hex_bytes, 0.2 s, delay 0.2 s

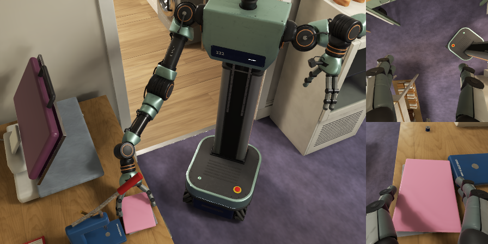R -180 1272 709, 22 64 -73, -94 -7 -34, 124, tips 0 -72 145, 12 65 148, -12 73 145. L 464 814 889, -14 97 -22, -23 18 96, 126, tips 0 75 145, 12 -74 147, -12 -74 147. Camera 1301, 0 73 68, 100 -1 0

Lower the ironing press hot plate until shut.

88580D7178008008000008008008008008008008007F4806800800800800800800000800800800800800800800800800
